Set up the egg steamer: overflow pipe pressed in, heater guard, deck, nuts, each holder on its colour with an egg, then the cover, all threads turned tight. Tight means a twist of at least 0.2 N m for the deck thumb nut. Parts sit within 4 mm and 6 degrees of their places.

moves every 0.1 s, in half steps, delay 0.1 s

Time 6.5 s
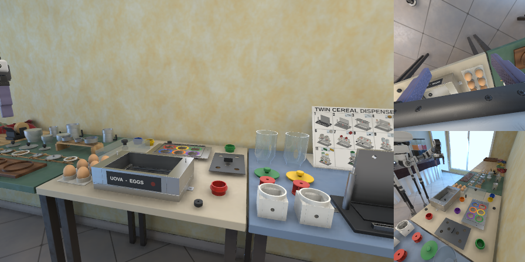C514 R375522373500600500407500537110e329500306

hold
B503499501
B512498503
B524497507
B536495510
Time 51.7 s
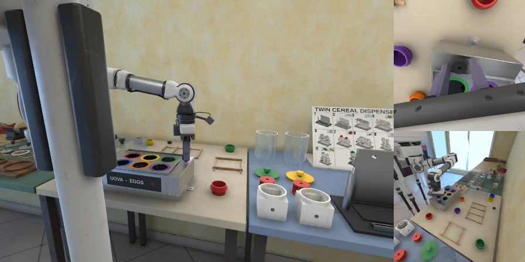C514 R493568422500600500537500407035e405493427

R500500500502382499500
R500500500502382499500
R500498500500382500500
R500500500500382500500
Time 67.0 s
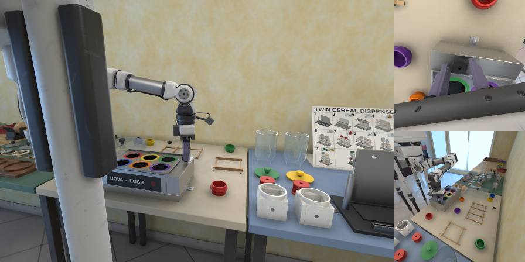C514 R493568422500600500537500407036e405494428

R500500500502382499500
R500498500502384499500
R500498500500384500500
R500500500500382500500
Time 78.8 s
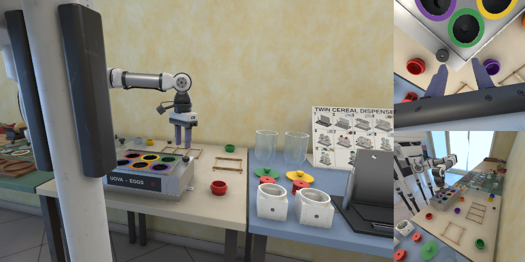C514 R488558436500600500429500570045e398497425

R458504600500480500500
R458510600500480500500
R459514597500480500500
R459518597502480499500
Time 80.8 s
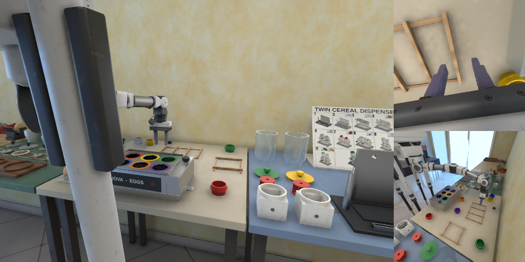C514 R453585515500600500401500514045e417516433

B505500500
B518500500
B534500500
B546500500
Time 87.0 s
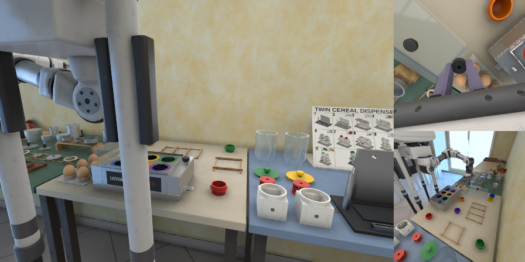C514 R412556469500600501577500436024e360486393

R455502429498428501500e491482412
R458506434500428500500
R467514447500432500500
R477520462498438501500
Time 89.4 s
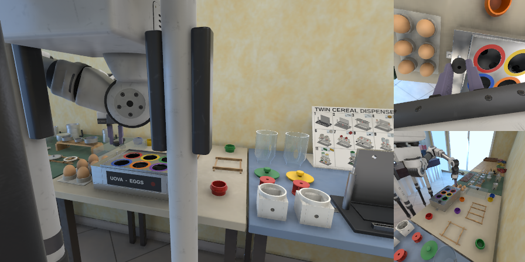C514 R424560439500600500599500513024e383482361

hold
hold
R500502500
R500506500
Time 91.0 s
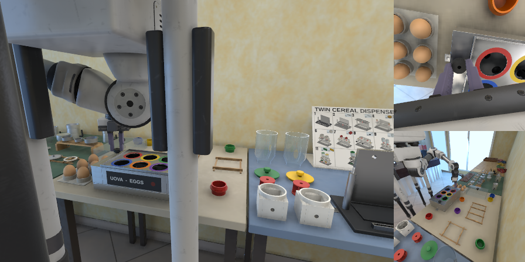C514 R424568439500600500599500513024e382486362

hold
hold
R500502500500546500500
R500502500500590500500
R500502500500606500500
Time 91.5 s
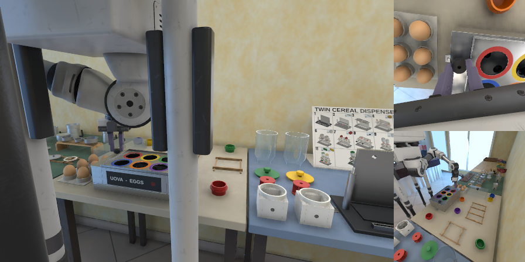C514 R424568439500600500600500490024e381487362

R500502500500608500500
R500502500500608500500
R500502500500608500500
R500502500500610500500
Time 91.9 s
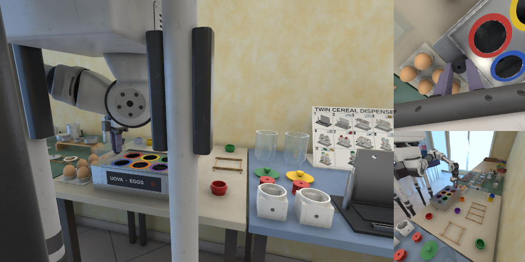C514 R424568439500600500562500422024e380490362

R500502500500610500500
R500502500500608500500
R500502500499608498500
R500502500499608498500
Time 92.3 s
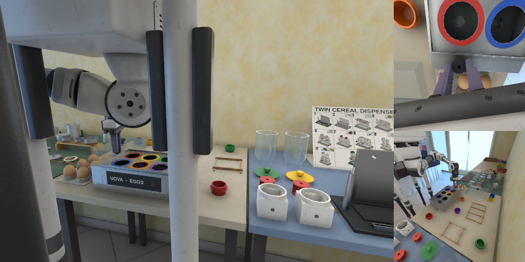C514 R423568439500600500486500401024e380494362

R500502500500610500500
R500502500500610500500
R500502500500608500500
R500502500500608500500
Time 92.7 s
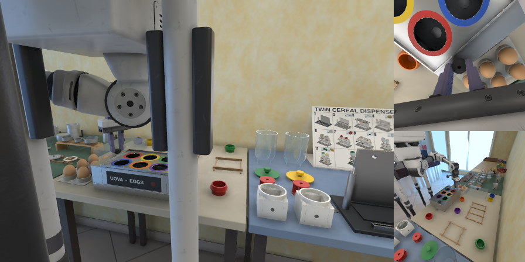C514 R424568439500600500418500442024e379496362

R500502500500608500500e498518501
R500502500500608500500
R500502500500602500500
R500502500500564500500
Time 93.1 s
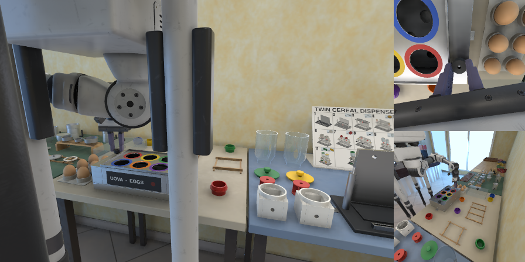C514 R424568439500600500402500519024e379499361

R500502500500524500500
hold
hold
R500502500500500500511
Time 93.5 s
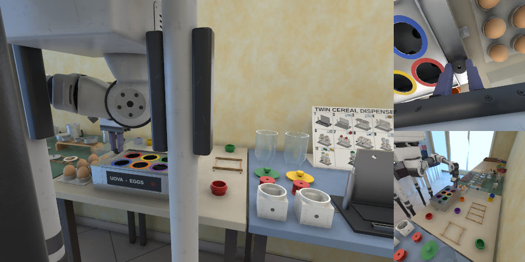C514 R424568439500600500407500537024e379499361

hold
hold
hold
hold
hold
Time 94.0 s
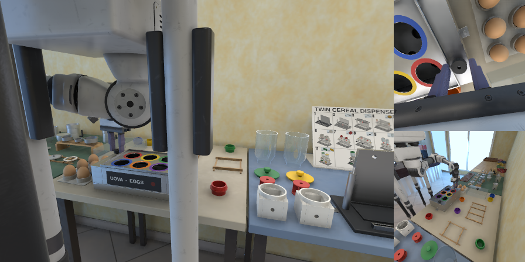C514 R424568439500600500407500537035e379500361

R500500500500492500500
R500500500500454500500
R500500500500414500500
R500500500500394500500
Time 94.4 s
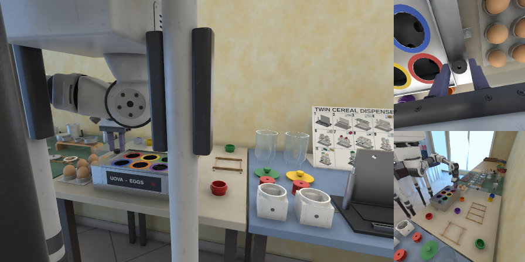C514 R424568439500600500400500504035e379498362

R500500500500390500500
R500500500500390500500
R500500500500392500500e501494502
R500500500500392500500
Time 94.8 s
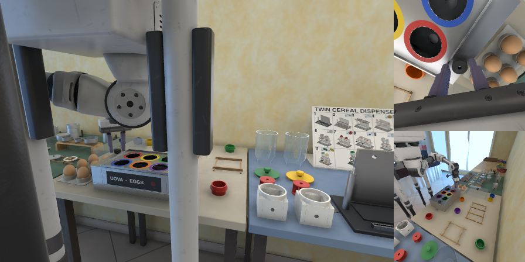C514 R424568439500600500429500429035e379496362

R500500500500390500500
R500500500500390500500
R500500500500390500500
R500500500500390500500
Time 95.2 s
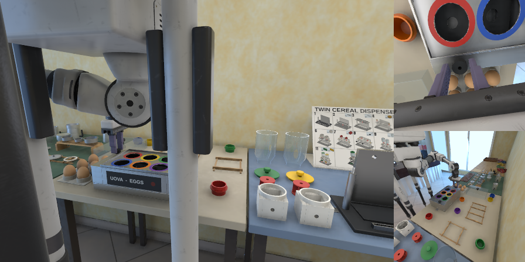C514 R424568439500600500505500400035e380493362

R499500498500390500500
R500500500500392500500
R500500500500392500500
R500500500500390500500
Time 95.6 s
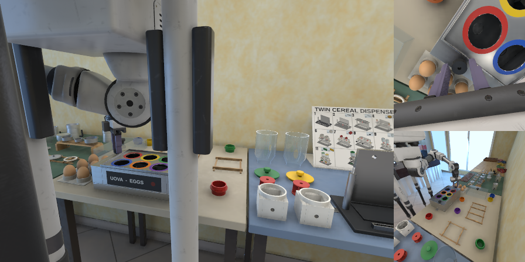C514 R424568439500600500576500435035e381489363

R500500500500390500500
R500500500500390500500e504490503
R500500500500390500500
R500500500500390500500
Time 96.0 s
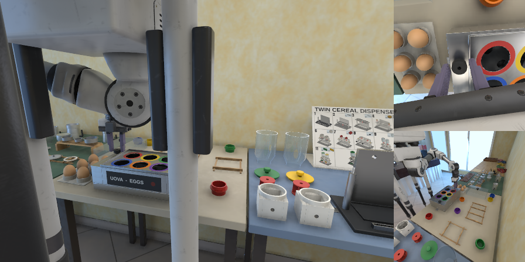C514 R424568439500600500599500513035e381486363

R500500500500392500500
R499500498501392502500e504488500
R500500500500390500500e496516497
R500500500500390500500e496514497
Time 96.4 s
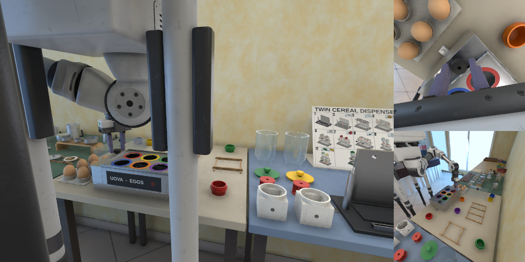C514 R424568439500600500557500582035e382485363

R500500500498390501500
R500500500498392501500
R500500500500392500500e505482502
R500500500500390500500e502492499
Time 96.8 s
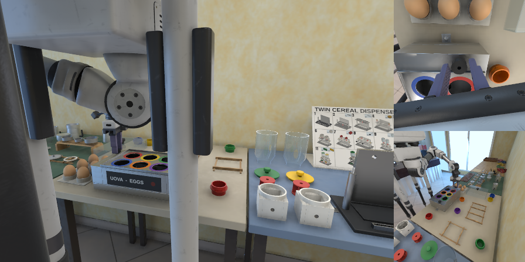C514 R424568439500600500479500598035e383482363

R500500500500398500500e494518497
R500500500500436500500
hold
hold
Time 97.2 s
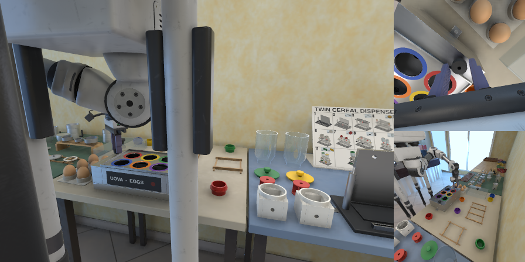C514 R424568439500600500435500576035e382484363

R500500500500500500500
hold
R500500500500500500465
hold
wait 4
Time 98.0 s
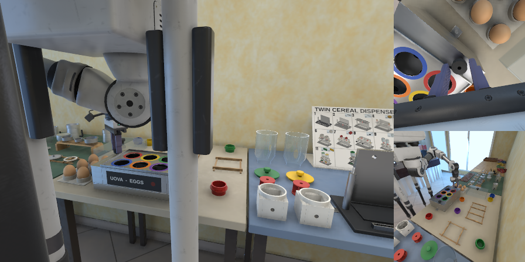C514 R424568439500600500435500576026e382484363

hold
hold
R500500500500508500500
R500500500500546500500e497512499
R500500500500586500500
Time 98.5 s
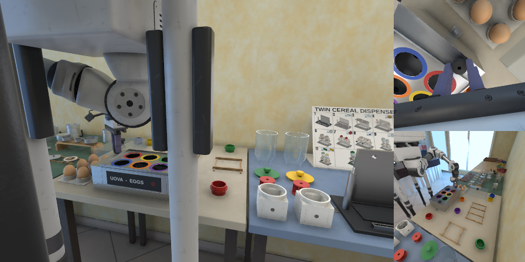C514 R424568439500600500440500580026e382485363

R500500500500606500500
R500500500500610500500
R500500500500610500500e494522497
R500500500500608500500
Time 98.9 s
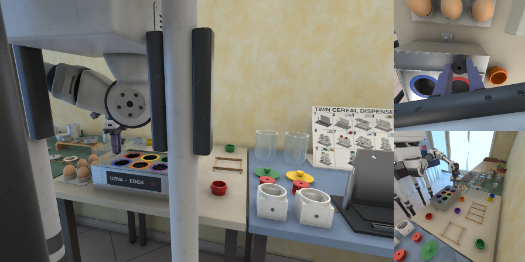C514 R424568439500600500515500599026e381489362

R500500500500608500500
R500500500500610500500
R500500500500610500500
R500500500499610498500
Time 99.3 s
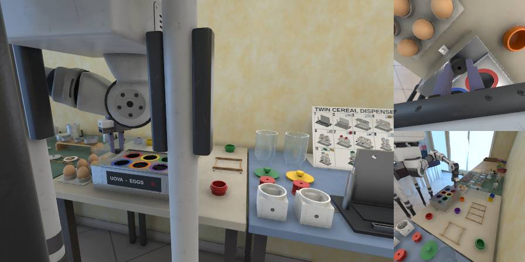C514 R424568439500600500583500556026e380492362

R500500500499610498500
R500500500500608500500
R500500500499608498500
R500500500499610498500e495518496
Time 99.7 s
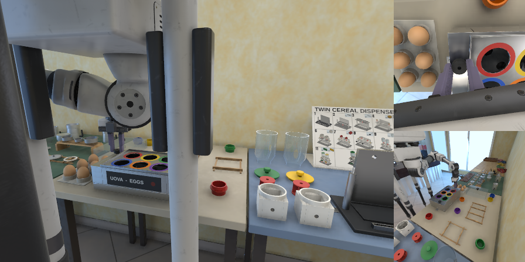C514 R424568439500600500597500478026e379495362

R500500500501610497500
R500500500499610498500
R500500500499610498500
R500500500499608498500
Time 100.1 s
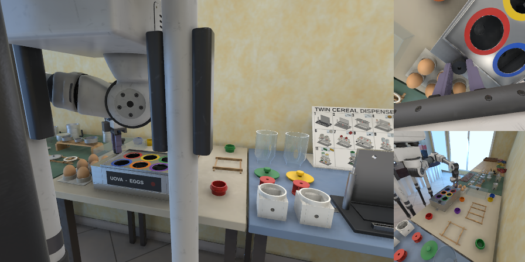C514 R424568439500600500549500413026e379498362

R500500500499608498500
R500500500499610498500
R500500500499610498500
R500500500500604500500
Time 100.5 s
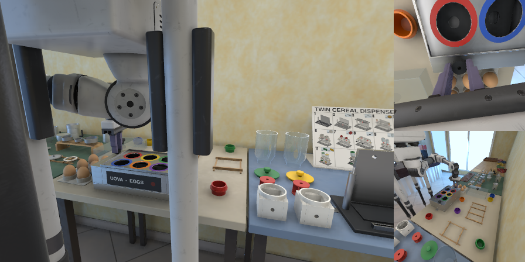C514 R424568439500600500469500405026e379500361

R500500500500578500500
R500500500500552500500
R500500500500540500500
R500500500500536500500
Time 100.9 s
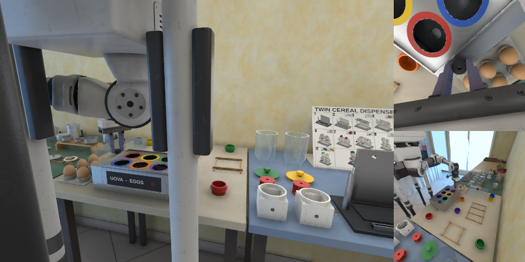C514 R424568439500600500425500434026e378501361

R500500500500536500500
R500500500500542500500e499512503
R500500500500566500500
R500500500500592500500
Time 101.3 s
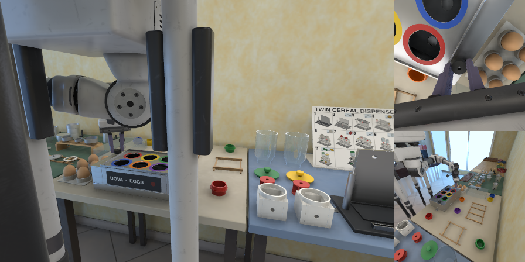C514 R424568439500600500408500461026e378503361

R500500500500606500500
R500500500500602500500
R500500500500564500500
hold
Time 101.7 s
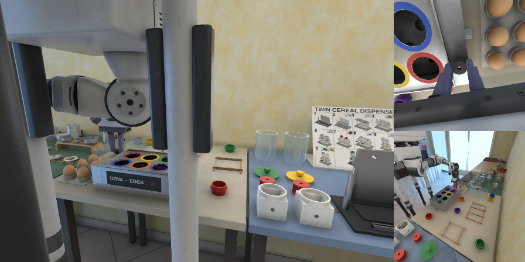C514 R424568439500600500405500532026e378503361

R500500500500504500500
hold
hold
R500500500500500500510
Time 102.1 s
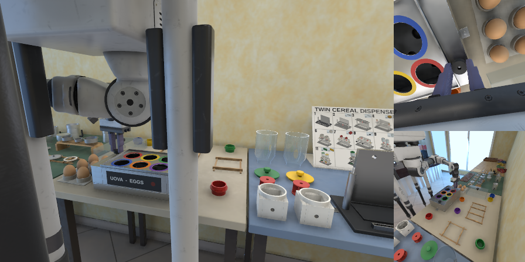C514 R424568439500600500407500536026e378503361

hold
hold
hold
hold
hold
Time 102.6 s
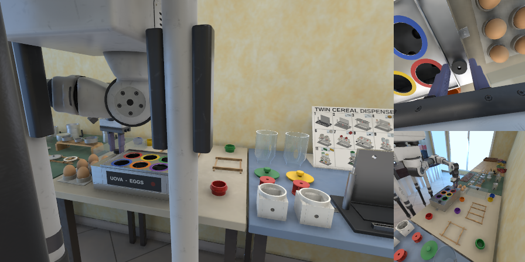C514 R424568439500600500407500536036e378503361

R500500500500492500500
R500500500500450500500
R500500500500406500500
R500500500500386500500e502500504
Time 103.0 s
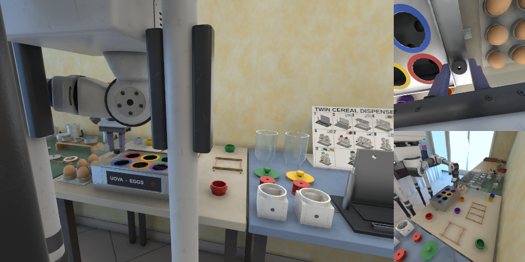C514 R424568439500600500400500501036e378503361

R500500500500382500500
R500500500500382500500
R500500500500382500500
R500500500500382500500
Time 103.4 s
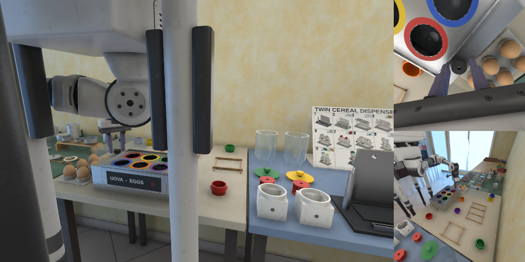C514 R424568439500600500437500423036e378501361

R500500500500382500500
R500500500500382500500
R500500500500384500500
R500500500500384500500
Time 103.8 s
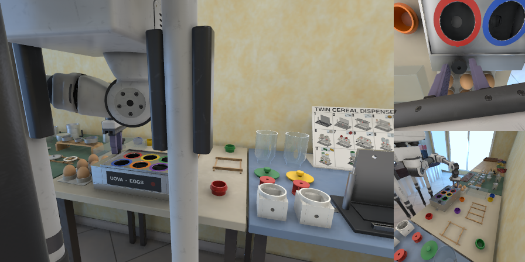C514 R424568439500600500520500402036e379499361

R500500500500382500500e503492501
R500500500500382500500
R500500500500382500500
R500498500500382500500e502492504
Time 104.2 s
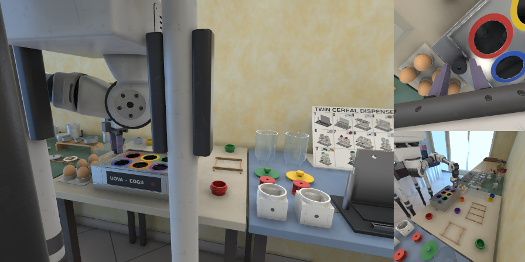C514 R424568439500600500589500454036e379496362

R500500500500382500500
R500500500500382500500
R500500500500382500500
R500500500500382500500
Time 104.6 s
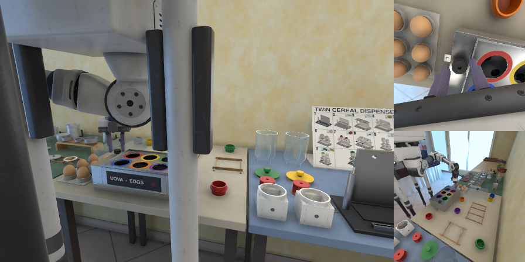C514 R424568439501600500592499540036e380494362

R500500500498382501500
R500500500498384501500e504488507
R500500500501384502500
R500500500501382502500
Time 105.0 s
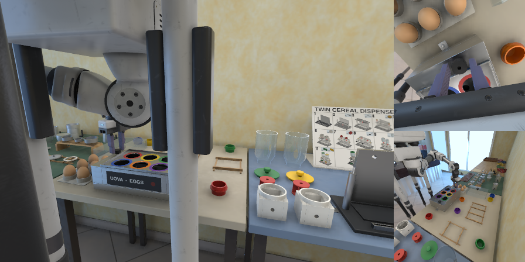C514 R424568439500600500527500596036e380490362

R500500500500382500500
R500500500500382500500
R500500500500390500500
R502500499500432500500
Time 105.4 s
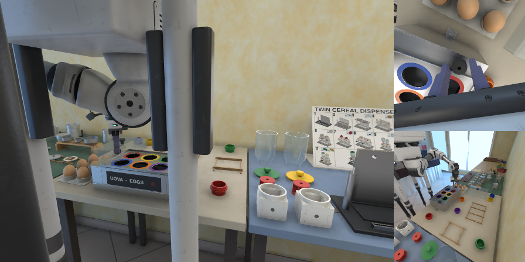C514 R424568439500600500444500583036e382485363

R500500500500476500500
hold
hold
R500500500500500500465
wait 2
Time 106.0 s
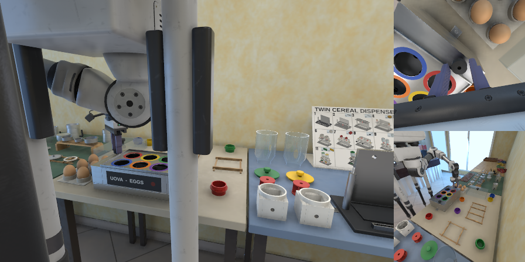C514 R424568439500600500435500576036e382485363

hold
hold
hold
R500500500500508500500e497508499
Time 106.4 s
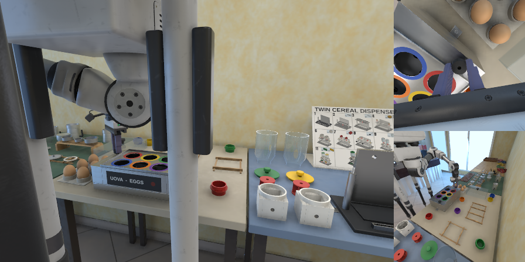C514 R424568439500600500435500576025e382485363

R500500500500546500500e495514496
R500500500500588500500
R500500500500606500500
R500500500500608500500
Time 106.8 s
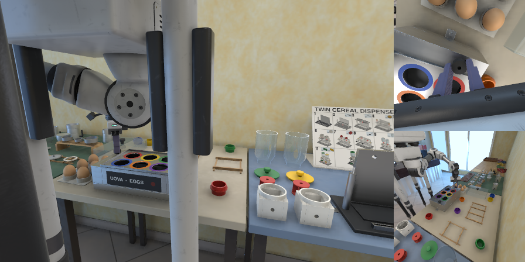C514 R424569439500600500484500599025e381488363

R500500500500610500500
R500500500500610500500e495522498
R500500500500610500500
R500500500499610498500
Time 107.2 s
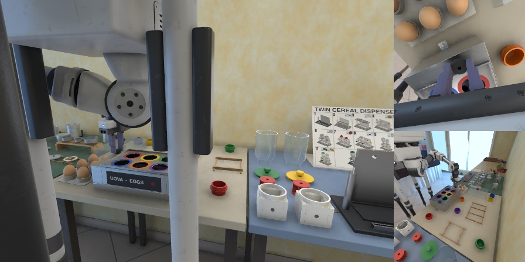C514 R424569439500600500562500578025e380492362

R500500500499610498500
R500500500500610500500
R500500500500608500500
R500500500500608500500
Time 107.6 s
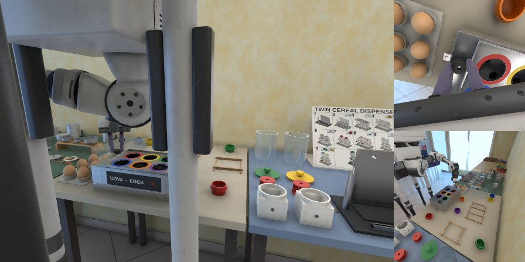C514 R424569439500600500600500508025e379494362

R500500500500610500500e496518497
R500500500500610500500
R500500500499610498500
R500500500499610498500
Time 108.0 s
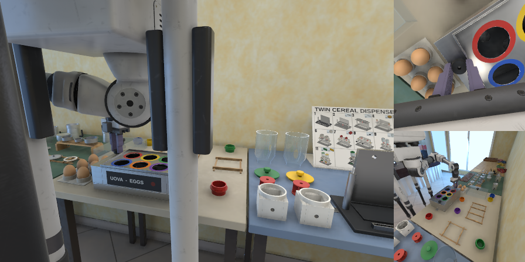C514 R424569439500600500573500432025e379497362

R500500500499610498500
R500500500499610498500
R500500500499608498500
R500500500499608498500
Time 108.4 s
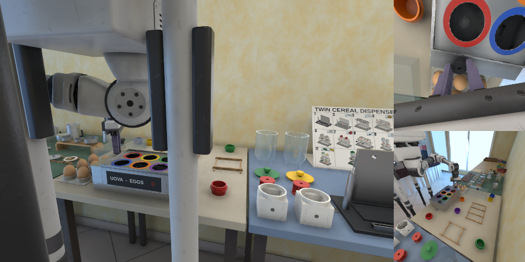C514 R424569439500600500499500400025e379499361

R500500500500610500500
R500500500500610500500e499516503
R500500500500610500500
R500500500500610500500
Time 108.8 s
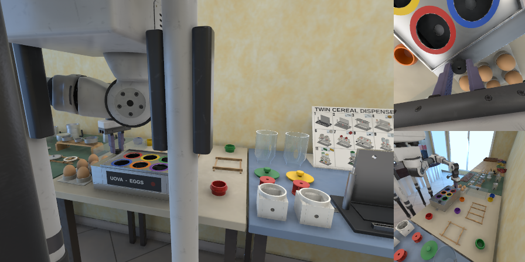C514 R424569439500600500426500433025e378502361

R500500500500610500500
R500500500500610500500
R500500500500610500500
R500500500500602500500
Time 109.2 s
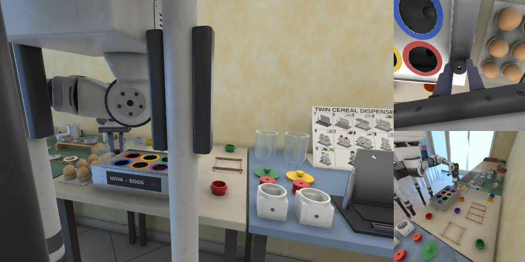C514 R424569439500600500400500510025e378503361

R500500500500564500500
hold
hold
hold
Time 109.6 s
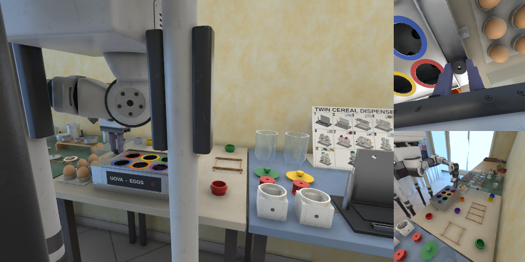C514 R424569439500600500407500537025e378503361

R500500500500500500510
hold
hold
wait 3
R500500500500476500500e500506500
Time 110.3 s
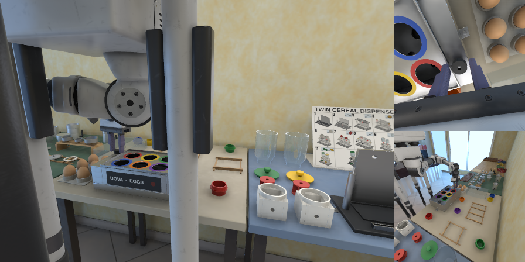C514 R424569439500600500407500537035e378503361

R500500500500432500500
R500500500500400500500
R500498500500392500500
R500500500500390500500
